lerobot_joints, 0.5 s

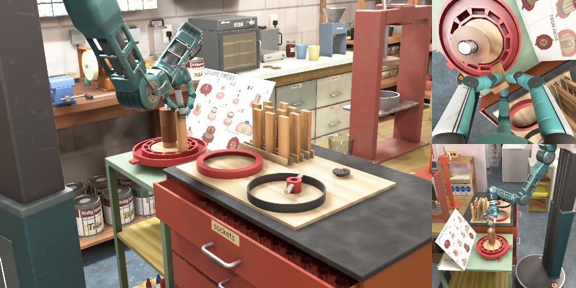R joints -10 23 97 39 -111 99, 502 133 105, 17 -3 -99, 26 -96 7, 9, tips 0 -13 152, 10 6 151, -12 7 151. Torso joints 834. Base. Camera -541 -871 481, 73 61 -32, 63 -77 -4
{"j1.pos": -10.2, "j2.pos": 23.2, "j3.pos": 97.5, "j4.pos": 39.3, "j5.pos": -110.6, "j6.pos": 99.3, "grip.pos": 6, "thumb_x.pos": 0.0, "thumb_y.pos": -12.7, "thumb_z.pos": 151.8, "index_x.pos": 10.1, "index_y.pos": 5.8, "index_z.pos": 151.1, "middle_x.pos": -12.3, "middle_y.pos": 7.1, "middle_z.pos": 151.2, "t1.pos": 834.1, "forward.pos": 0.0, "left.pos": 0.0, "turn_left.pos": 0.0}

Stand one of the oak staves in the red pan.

{"j1.pos": -10.2, "j2.pos": 23.2, "j3.pos": 97.6, "j4.pos": 39.3, "j5.pos": -110.7, "j6.pos": 99.4, "grip.pos": 0, "thumb_x.pos": -1.0, "thumb_y.pos": 0.2, "thumb_z.pos": 144.7, "index_x.pos": 1.1, "index_y.pos": 0.8, "index_z.pos": 146.1, "middle_x.pos": 1.7, "middle_y.pos": -5.9, "middle_z.pos": 141.2, "t1.pos": 834.0, "forward.pos": 0.0, "left.pos": 0.0, "turn_left.pos": 0.0}
